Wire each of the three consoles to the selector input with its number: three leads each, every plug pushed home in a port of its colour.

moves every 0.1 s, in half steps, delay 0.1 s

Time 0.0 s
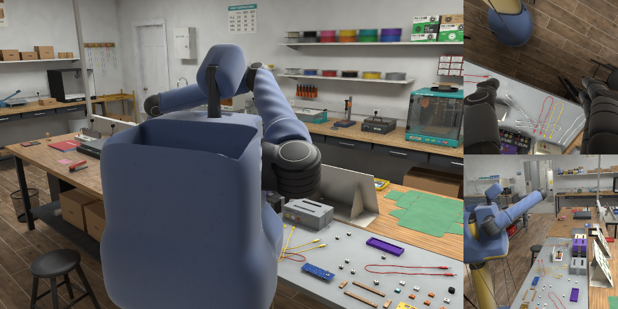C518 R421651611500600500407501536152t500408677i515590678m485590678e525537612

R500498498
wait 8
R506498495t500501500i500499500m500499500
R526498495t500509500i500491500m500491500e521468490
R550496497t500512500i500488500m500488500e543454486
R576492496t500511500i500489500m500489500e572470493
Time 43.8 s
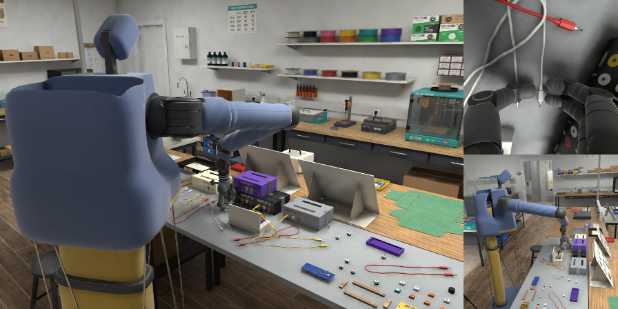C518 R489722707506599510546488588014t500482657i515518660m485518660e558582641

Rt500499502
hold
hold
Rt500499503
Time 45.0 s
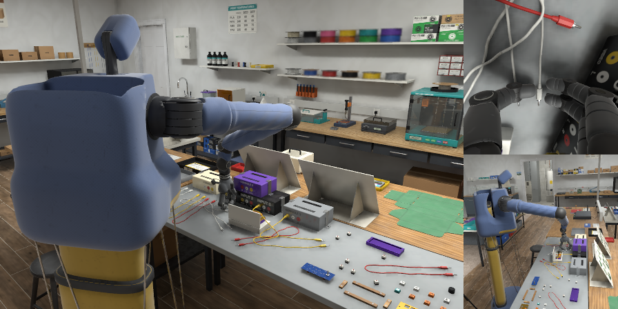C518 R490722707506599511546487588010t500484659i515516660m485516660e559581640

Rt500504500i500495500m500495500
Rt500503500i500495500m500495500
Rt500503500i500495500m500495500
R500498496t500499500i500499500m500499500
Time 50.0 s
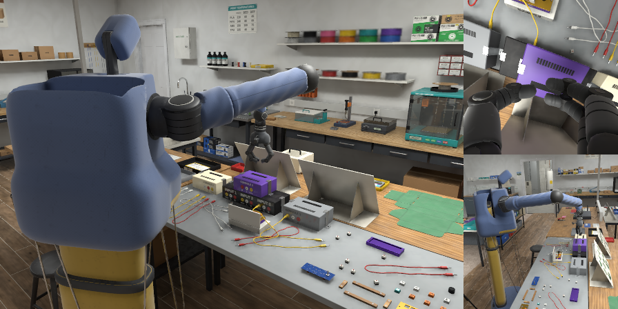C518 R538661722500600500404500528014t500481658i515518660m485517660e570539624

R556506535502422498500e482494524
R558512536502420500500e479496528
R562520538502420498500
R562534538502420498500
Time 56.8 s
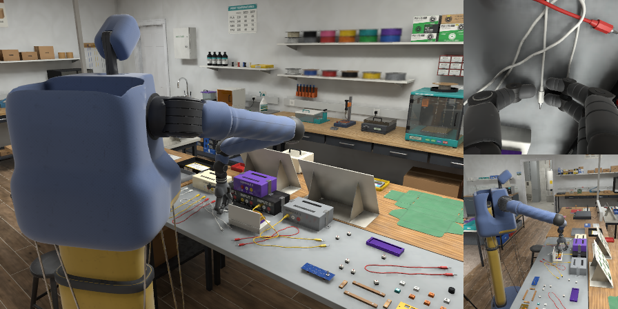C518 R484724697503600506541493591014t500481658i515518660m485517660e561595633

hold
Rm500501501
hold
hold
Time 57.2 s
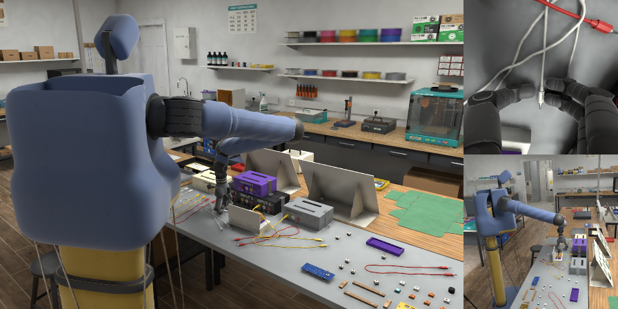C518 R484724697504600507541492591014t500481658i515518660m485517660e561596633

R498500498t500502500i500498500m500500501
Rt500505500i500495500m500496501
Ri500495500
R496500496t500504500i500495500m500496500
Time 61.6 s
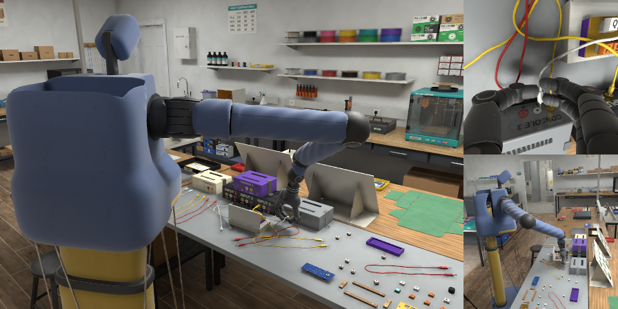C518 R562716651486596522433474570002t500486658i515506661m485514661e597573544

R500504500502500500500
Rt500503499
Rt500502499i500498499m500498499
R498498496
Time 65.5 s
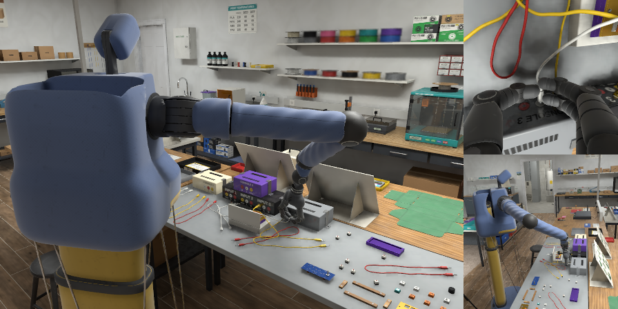C518 R568717657487596524433474569000t500487659i515504660m485514661e596574547

R500496502
R498496498
R496496496
hold
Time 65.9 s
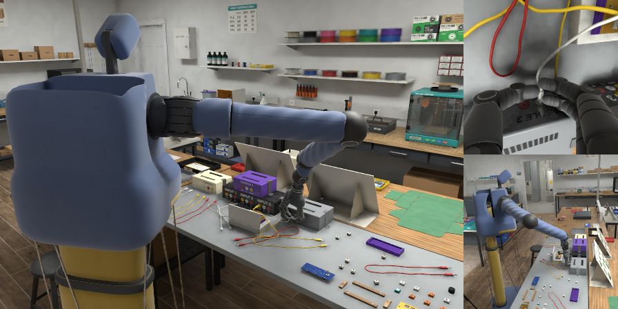C518 R568717658487596524433474569000t500487659i515504660m485514661e596573547

hold
hold
hold
Ri500487491
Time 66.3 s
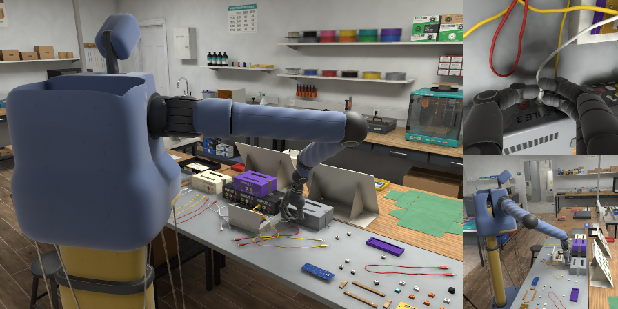C518 R568717658487596524433474569000t500487659i515504660m485514661e596573547

Rt500515490i500490493m500486493
Rt500506495i500500497m500494496
R496496496t500497499i500510499m500502498
Rt500494500i500512500m500504499
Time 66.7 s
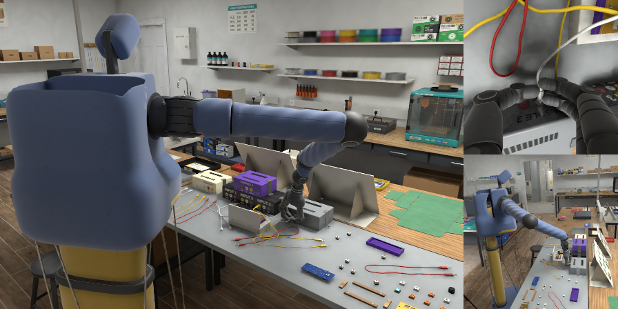C518 R568717657487596524433474569001t500487659i515507660m485514661e596573547

Rt500493500i500512500m500505499
Ri500507501m500503501
Rt500499500i500502500
hold
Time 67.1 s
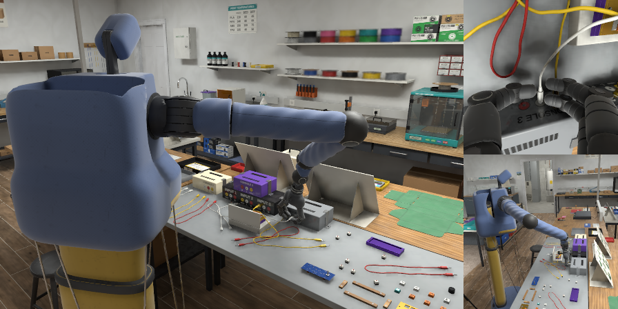C518 R568717657487596524433474569016t500480658i515519660m485518660e596573547

R495488494500500498500
R493472487498500498500
R479460476489500493500
R462456464475500486500
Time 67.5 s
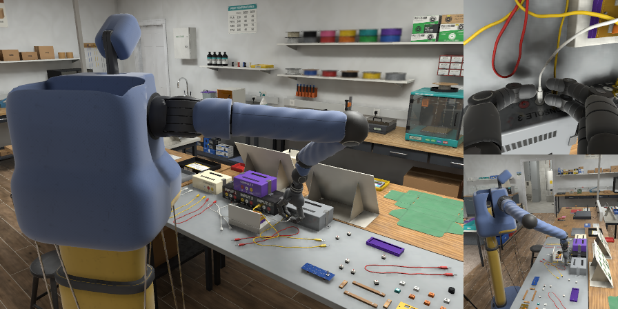C518 R567713655488597522433476570014t500481659i515518660m485518660e597572545

R454460464468498485500e498496564
R459468472470498485500
R474478481479500488500
R487490489487500495500
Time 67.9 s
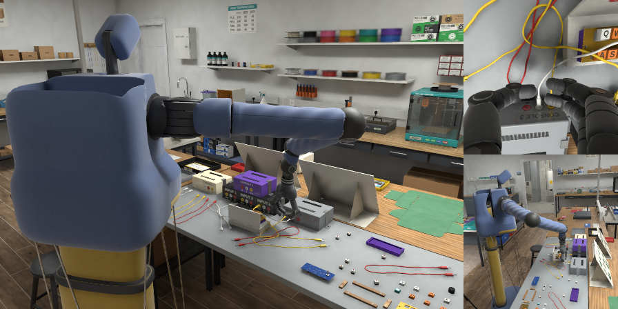C518 R559706648499600504430496572014t500481659i515518660m485518660e596571556

hold
hold
R483488514t500505500i500495500m500495500
R465480532500502498500
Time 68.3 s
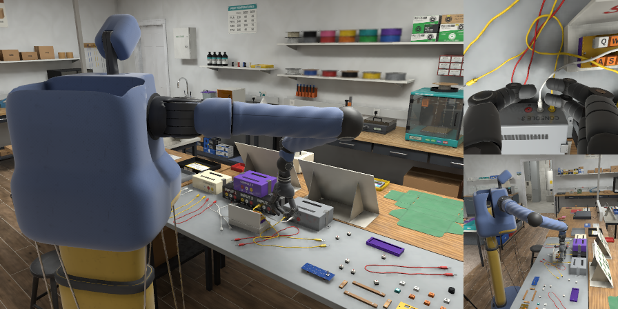C518 R558706647500600500430500572014t500481659i515518660m485518660e596571559

R445480554500504498500t500505500m500495500
R429486570500506500500t500504500i500495500m500495500
R423490576500508500500t500503500i500495500m500495500e480506601
R421492576500508500500t500503500i500495500m500495500
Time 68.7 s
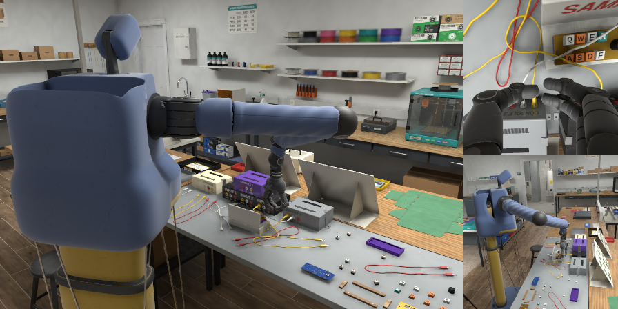C518 R546703660500600500433500574002t500487659i515512660m485511660e593573577

R419492576500508500500t500504500i500496500m500496500
R419496576500508500500t500501499i500499499m500499499
R421498576500508500500t500506496i500495497m500495497
R421498578500508500500t500511492i500490494m500490494e458508599
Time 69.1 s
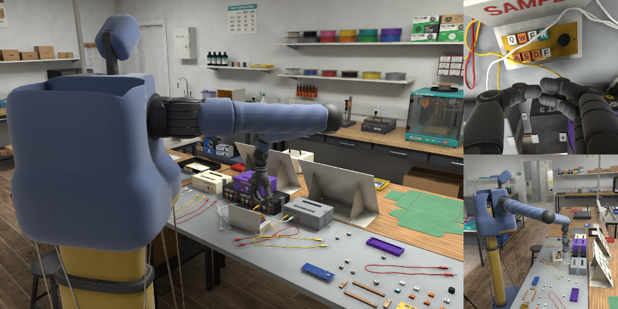C518 R529702678500600500438500578000t500490658i515508659m485507660e586576600

R421498578502508500500t500515490i500487493m500487492
R419500578502508500500t500511493i500490495m500490494
R419502574500508500500t500507496i500494497m500493497
R421502574500508500500t500503499i500498499m500497499
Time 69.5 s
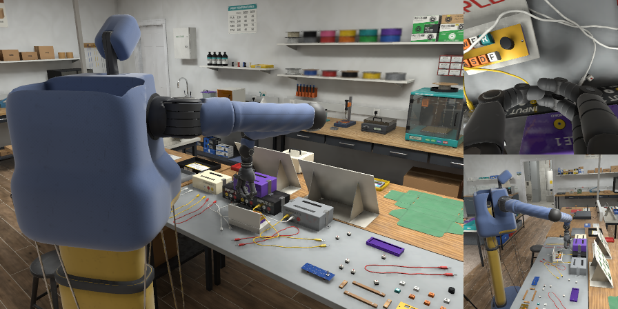C518 R512703695500600500443500582000t500495655i515504657m485504657e574578621

R421502576502508500500t500499501i500501501m500500501e440512582
R427504572502506500500t500496502i500503502m500503501e439512576
R442506558502504500500e450512559
R458506538t500498501
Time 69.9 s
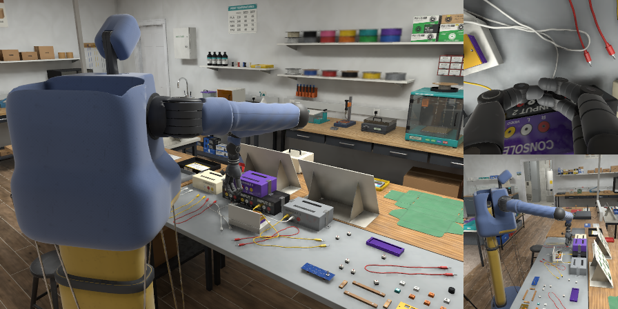C518 R496704712500600499447501585000t500492657i515506659m485505659e561581638

R478502518502502500500
Rt500506497i500495498m500495498
Rt500512492i500490494m500490494
Rt500515490i500488492m500487492
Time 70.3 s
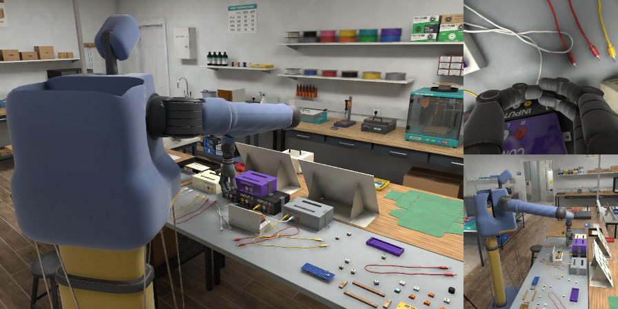C518 R492705716500600500448500586000t500493657i515505659m485505659e559581640

Rt500508495i500493496m500493496
Rt500503498i500497499m500497499
Rt500499500i500500501m500500501
Rt500497501i500502501m500502501
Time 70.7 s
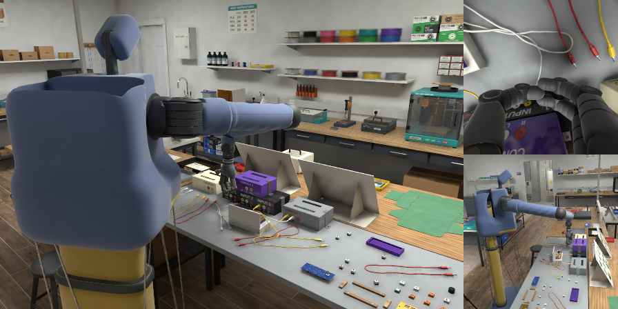C518 R492705716500600500448500586000t500494656i515504658m485504658e559581640

R494502499504500502500t500497501i500503501m500503501
R484516502513500507500t500498501
R476530502521500512500i500501500
R470540501528500517500t500501500m500499500
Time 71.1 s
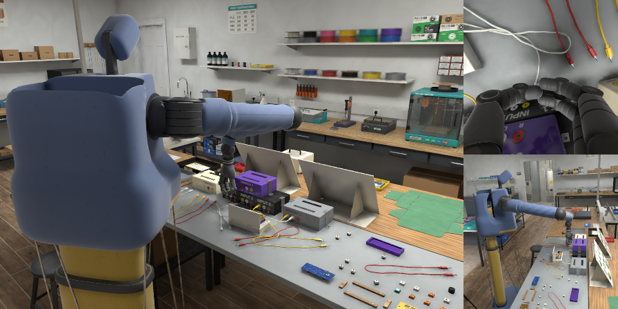C518 R490708716497600506448493585000t500491657i515507660m485507659e562585636

R470542503530500519500t500507496i500494497m500494497
R476538502526500516500t500513492i500489494m500489494
R482534500517500510500t500514491i500488493m500488493e518530464
R488528499511500505500t500507495i500494496m500494496
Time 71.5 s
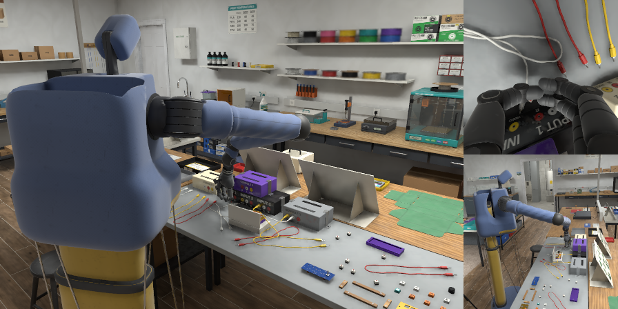C518 R484717718486596523450473582000t500495656i515504658m485504658e567594626

R494522499t500501499i500499499m500499499
R498518498t500498501i500501500m500501500
R498514498t500497502i500502501m500502501
Rt500497502i500502501m500502501
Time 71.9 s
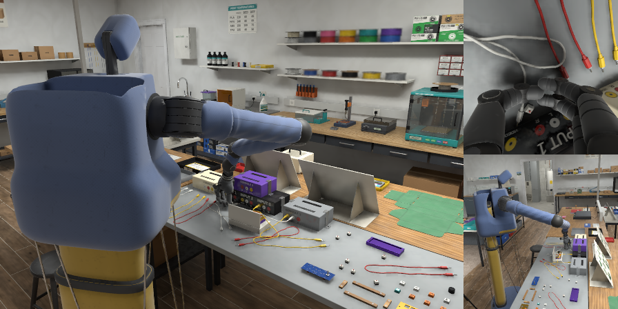C518 R483723718485595526451469582000t500493656i515505659m485505659e567596625

Rt500499501i500500501m500500501
Rt500505497i500495497m500494497
Rt500511493i500490494m500489494
Rt500513491i500488492m500488492
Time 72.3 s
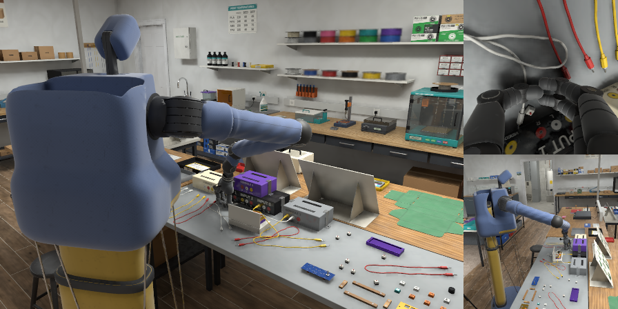C518 R483723718484595527451469581000t500494656i515505659m485505659e567597625

R498498500t500512492i500489493m500489493
R498500500t500511493i500490494
Rt500511493i500490494m500489494
R498498498
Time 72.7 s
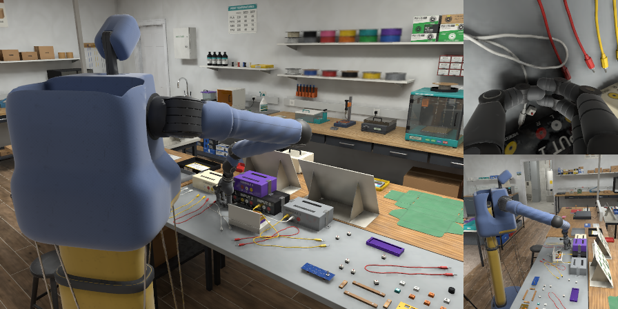C518 R483724718484595527451469581000t500496655i515503658m485503658e567597625

hold
hold
R498500498
hold
R498500498t500511493
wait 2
R504500478
R512500455
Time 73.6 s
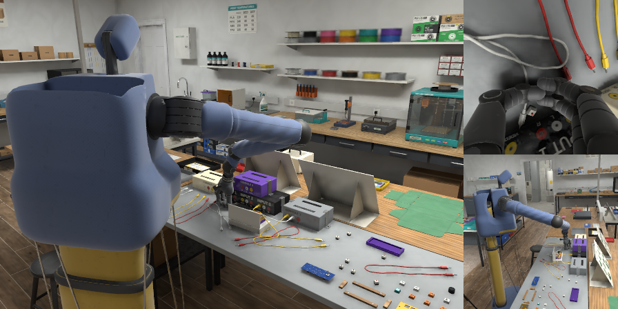C518 R484724716485595526451469582000t500496655i515504658m485503658e568597624

R514500440i500489494
R511500435e530496455
R507500433e528494457
R504498437t500511493e524498459
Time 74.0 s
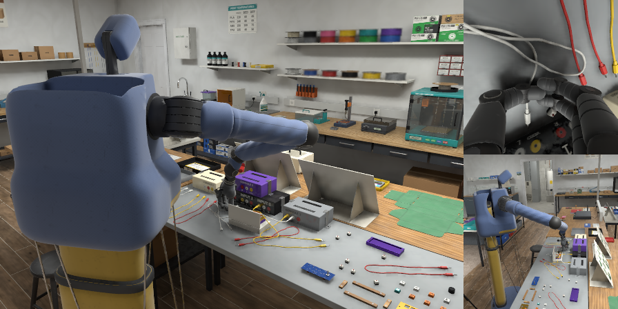C518 R486724703485595527451469581000t500496655i515503658m485503658e574596615

R500484456e519492470
R498468476
R497458490
R498460496
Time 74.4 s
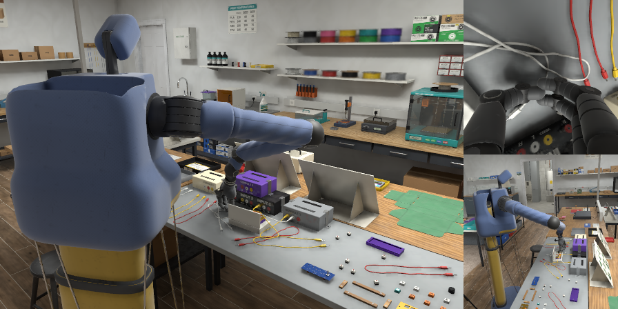C518 R487718697484595527451469581000t500496655i515503658m485503658e577593610

R498474498
Rt500501501i500499500m500499500
R498496500t500499501i500501500m500501500
Rt500497502i500502501m500503501
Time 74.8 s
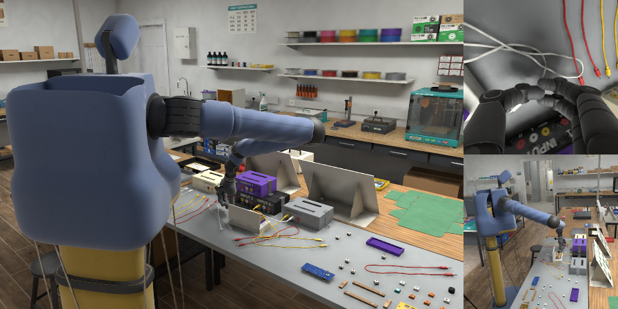C518 R487715697484595527451469581000t500495657i515505659m485504660e578592610

Rt500497501i500502500
Rt500497501i500502500m500502500
Rt500498501
hold
R498494498498502500500
R494484503496514498500t500497500i500503500m500503500
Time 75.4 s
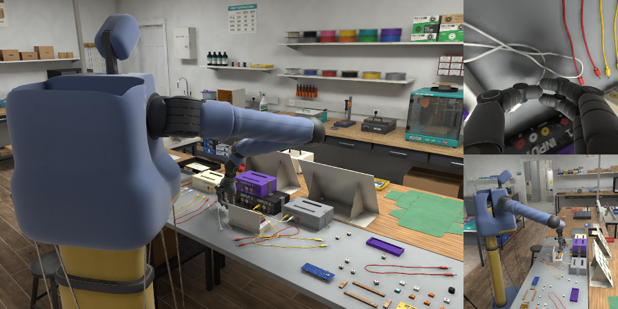C518 R487715697484595526451469582000t500492658i515507660m485507660e578592610

R489476507491530495500t500492501i500508501m500508501
R483480510483548494500t500489501i500511501m500511501
R479486512477560492500
R479492514471570495500t500496500i500504500m500504500
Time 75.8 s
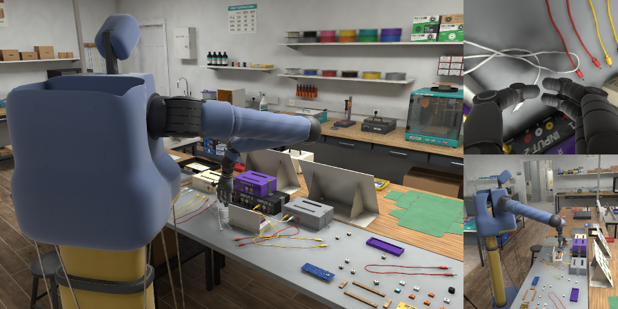C518 R485712699493598521475478594009t500483659i515515660m485515661e571592622

R481498514470574497500
R485504512476562498500e450508561
R487506509482546500500e462500546
R492504503490526501500e479496526
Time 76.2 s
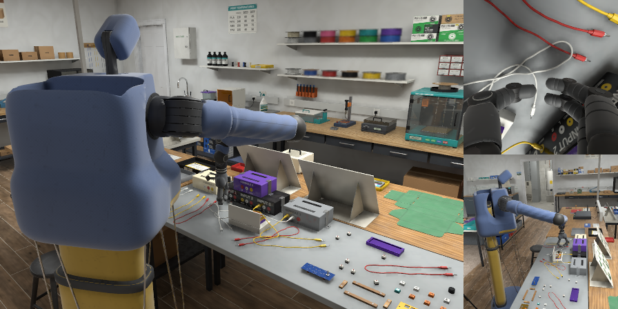C518 R482712702500600503523497597014t500481658i515518660m485518661e561593635

Re491498511
hold
hold
R519506492
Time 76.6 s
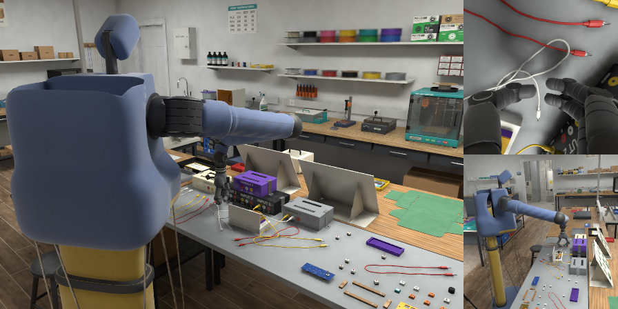C518 R481713702500600500530500596014t500481658i515518660m485518661e560592637

R543516486
R558522478500502500500
R562524476
R558528478
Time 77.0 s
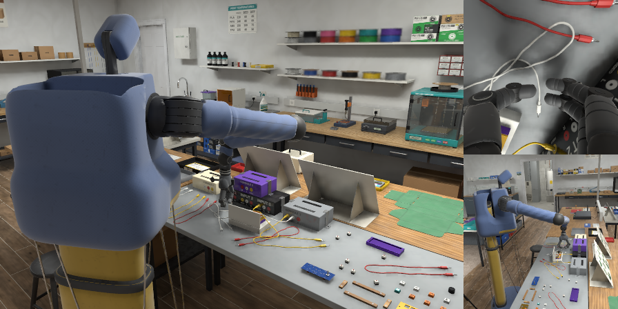C518 R492717699500600500530500595014t500481658i515518660m485518661e566594628

R549530483
R527528489e509508485
R508524495500502498500
R498512498
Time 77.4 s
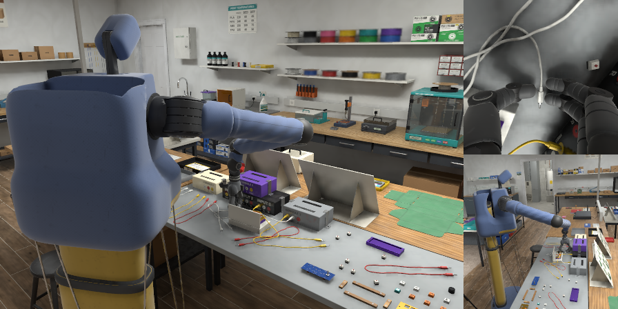C518 R500724696500600500531500595014t500481658i515518660m485518661e568596625

hold
hold
R500500496i500501501
R502500496t500504501i500497501m500496501
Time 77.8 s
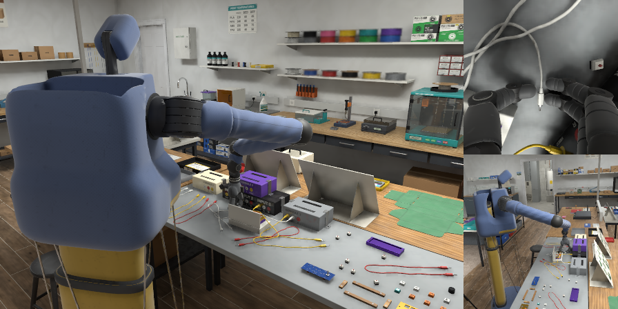C518 R500725696500600500531500595013t500481658i515517660m485517660e568596624

Rt500505500i500496500m500495500
Ri500495500
Rt500501500i500495500m500495500
Rt500498500i500496500m500501500
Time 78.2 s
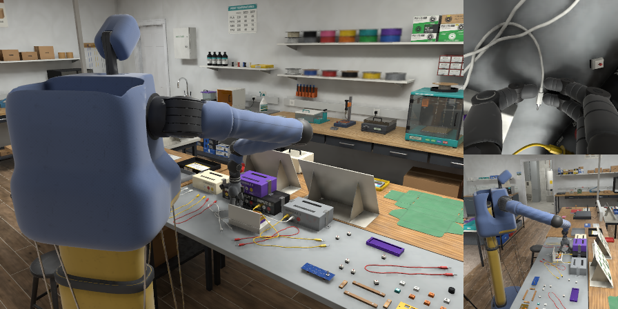C518 R501725696500600500531500595006t500485658i515513660m485514660e568596624

Ri500495500m500501500
R498500496i500495500
hold
Ri500496501
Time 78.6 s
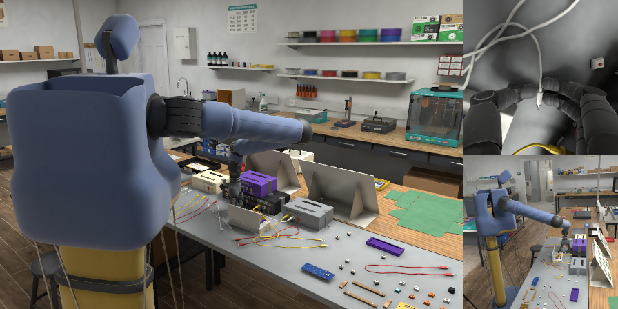C518 R501725696500600500531500595005t500483658i515508660m485514660e568596624

Ri500495500
hold
Rt500502500i500500499m500499500
Rt500504499i500499499m500497499
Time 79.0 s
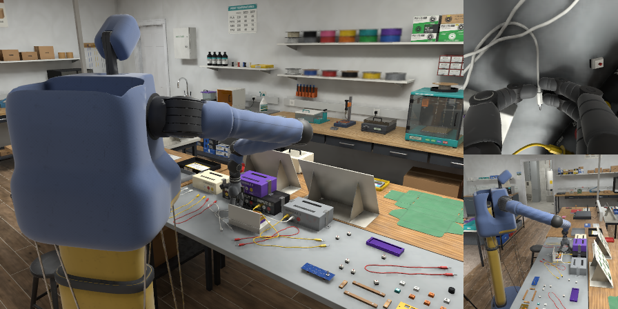C518 R501725696500600500531500595004t500483658i515505660m485514660e568596624

hold
hold
R498494498t500503499
R498488498
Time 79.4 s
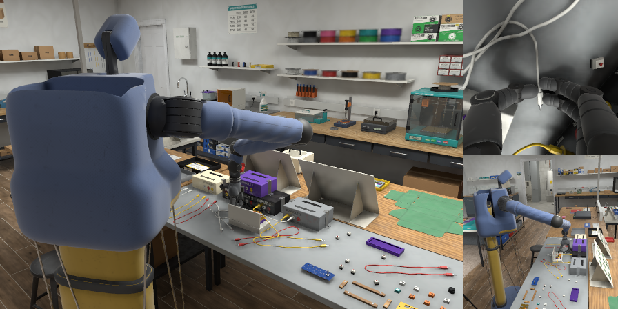C518 R501725696500600500531500595003t500485658i515506660m485514660e568596624

R498482498
R498478498t500502500i500499500
R498476498
R496478498
